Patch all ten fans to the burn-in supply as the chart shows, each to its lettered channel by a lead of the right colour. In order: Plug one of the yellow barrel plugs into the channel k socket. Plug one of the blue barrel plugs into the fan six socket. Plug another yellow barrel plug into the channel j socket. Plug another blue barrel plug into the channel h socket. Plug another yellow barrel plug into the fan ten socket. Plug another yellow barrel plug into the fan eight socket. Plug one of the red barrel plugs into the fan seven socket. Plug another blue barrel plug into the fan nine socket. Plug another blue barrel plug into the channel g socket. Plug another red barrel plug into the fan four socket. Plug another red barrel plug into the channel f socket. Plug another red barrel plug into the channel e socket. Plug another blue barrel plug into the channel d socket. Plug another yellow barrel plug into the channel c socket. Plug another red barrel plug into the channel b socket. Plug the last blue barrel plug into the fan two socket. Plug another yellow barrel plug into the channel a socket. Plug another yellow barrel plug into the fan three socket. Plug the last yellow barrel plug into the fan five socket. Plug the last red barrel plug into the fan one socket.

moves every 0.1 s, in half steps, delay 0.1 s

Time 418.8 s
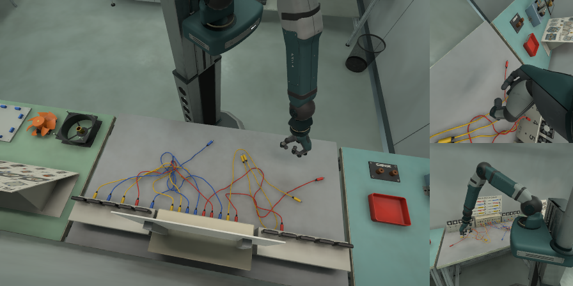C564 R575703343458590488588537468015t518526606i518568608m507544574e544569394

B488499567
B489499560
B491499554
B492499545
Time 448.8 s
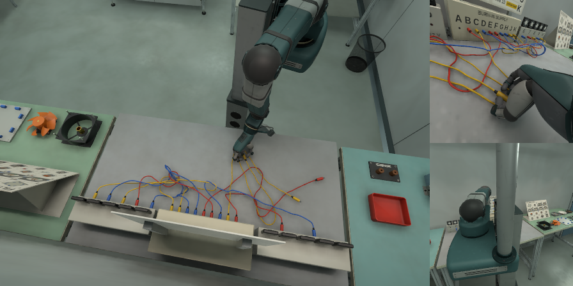C564 R532736346520591463412500452009t518529606i518564607m506543573e530606358

Ri500496501
Rt500503500i501495500
Rt500503500i501495500
Ri501495500
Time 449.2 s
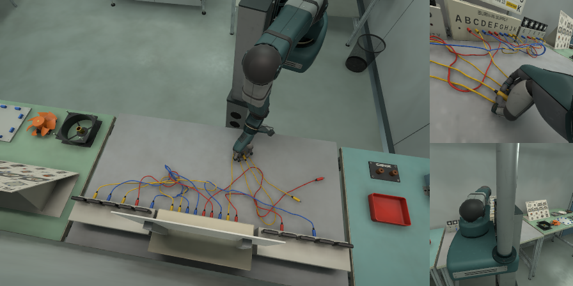C564 R532736346520591463412500452003t518533606i518560608m506543574e530606358

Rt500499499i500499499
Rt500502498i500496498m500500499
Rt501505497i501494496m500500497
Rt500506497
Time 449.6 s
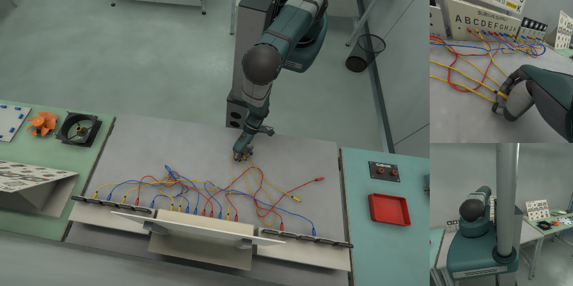C564 R532736346520591463412500452002t518533606i519557608m506543574e530606358

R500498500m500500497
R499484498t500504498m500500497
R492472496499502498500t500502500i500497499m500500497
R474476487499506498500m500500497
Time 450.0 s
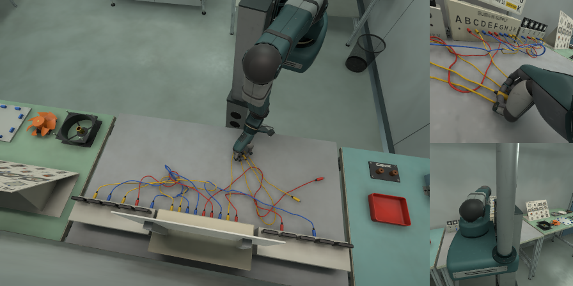C564 R532735346520591463412500452000t517535605i519556607m506543570e530605358

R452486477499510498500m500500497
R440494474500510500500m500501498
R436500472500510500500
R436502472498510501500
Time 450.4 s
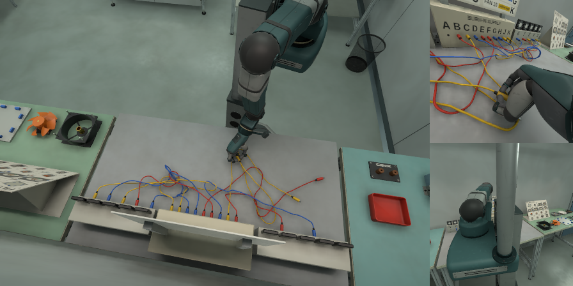C564 R521732341518590461409500458001t517534606i519556608m506544566e526599362

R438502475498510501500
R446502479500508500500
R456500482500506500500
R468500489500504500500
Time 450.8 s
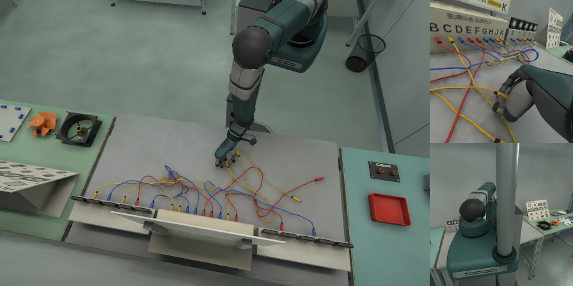C564 R509732335516590460407500464001t517534606i519556608m506544566e523598365

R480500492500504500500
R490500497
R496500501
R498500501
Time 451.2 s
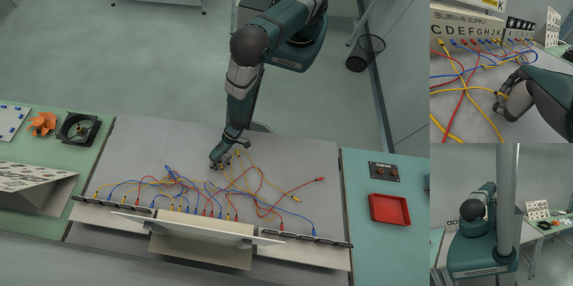C564 R506732333515590459406500466001t517534606i519556608m506544566e522598366

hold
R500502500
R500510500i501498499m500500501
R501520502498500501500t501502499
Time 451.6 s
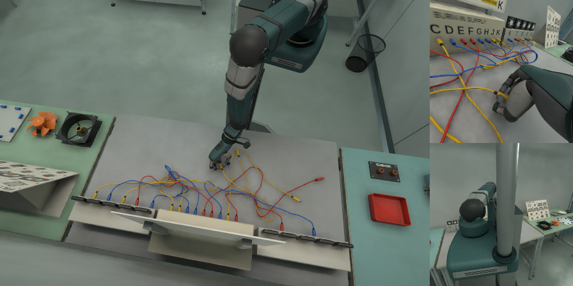C564 R505733333515590459406500466001t517534606i519556608m506544566e522599366

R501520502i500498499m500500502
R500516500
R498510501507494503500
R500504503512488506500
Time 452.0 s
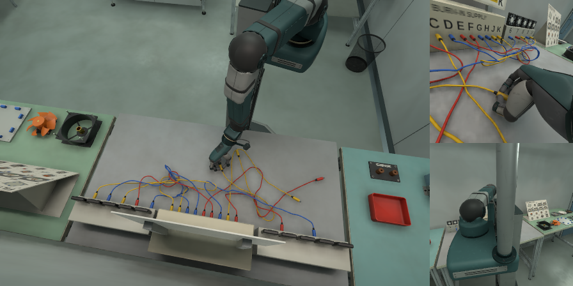C564 R505737333515591460407499464001t518535606i519556608m506544568e521602365

R498500504519480509500
R496500505525472512500
R495500506529464516500
R495500506531458520500
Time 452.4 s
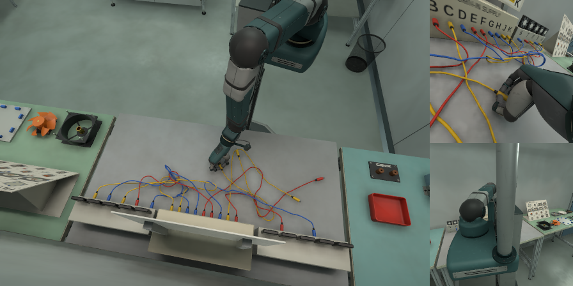C564 R504737335512597479416499446001t518535606i519556608m506544568e522599366

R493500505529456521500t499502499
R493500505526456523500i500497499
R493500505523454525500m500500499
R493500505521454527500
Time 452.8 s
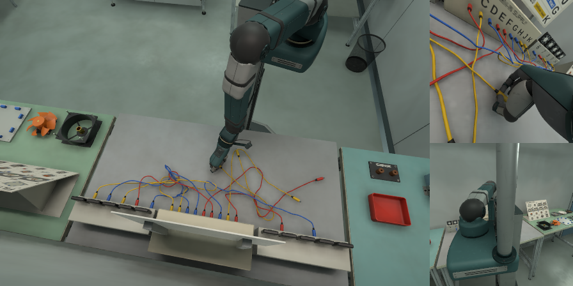C564 R503737337500600499435499424000t518535606i519556608m506544568e522596366

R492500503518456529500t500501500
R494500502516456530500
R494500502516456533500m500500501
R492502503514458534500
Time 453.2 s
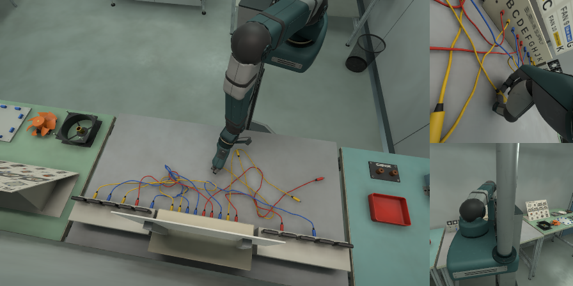C564 R500736338473596509468500405001t518534606i518556608m506544567e523597365

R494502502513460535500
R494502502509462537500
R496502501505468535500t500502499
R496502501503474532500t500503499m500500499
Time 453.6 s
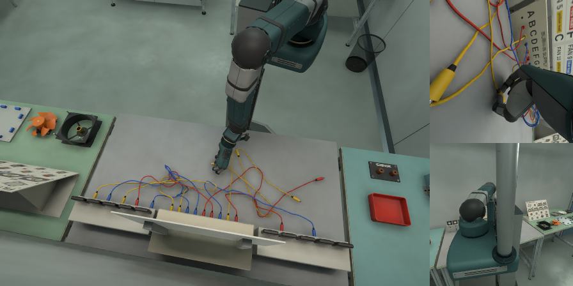C564 R498736338449586505493502400001t518534606i519556608m507544568e523599364

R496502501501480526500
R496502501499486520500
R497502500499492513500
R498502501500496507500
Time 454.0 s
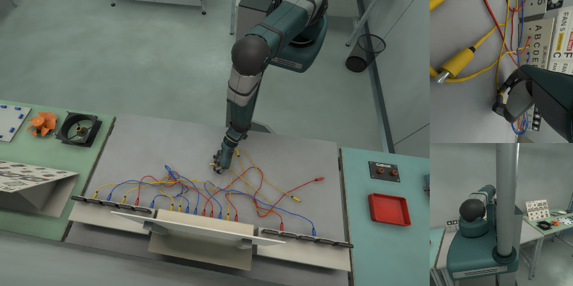C564 R497735338434575498507503400001t518534607i518556608m507544567e523604363

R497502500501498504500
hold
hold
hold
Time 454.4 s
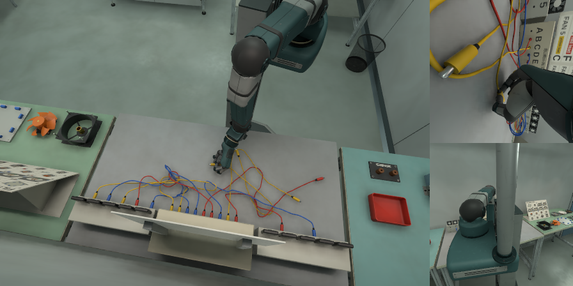C564 R496735338432574497508504400001t518534607i518556608m507544567e523605363

Rt500505498i501496498
R500500500t501509495i502491495
R502486499500500500500t501514492i503487492m500500499
R507470495500498500500m500501498
R522458482507490503500t501509495i502491495m500500497
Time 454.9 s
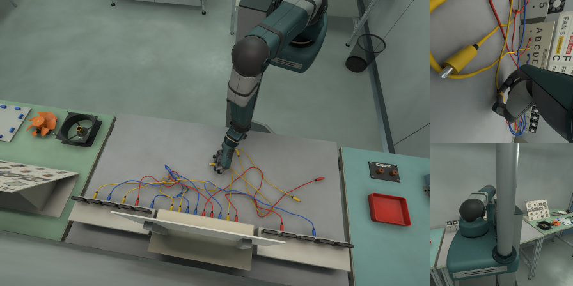C564 R497734338432574497508504400001t518534606i519556608m507544567e523603363

R536454467513478505500t500507497i501493497m500500497
R551456451523466508500m500500498
R563464441529458509500m500501499
R568468433531452512500t501508496i502493496
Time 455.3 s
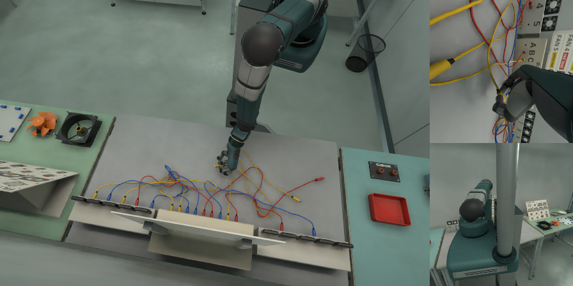C564 R504725331430572493524514404001t517534606i518556608m507544563e531592361

R567472428532448514500t501509495i502491495
R561478423533448516500t501511494i502490494
R553484419535446515500t502512494i502489493
R549488417535446515500t502514493i502487492
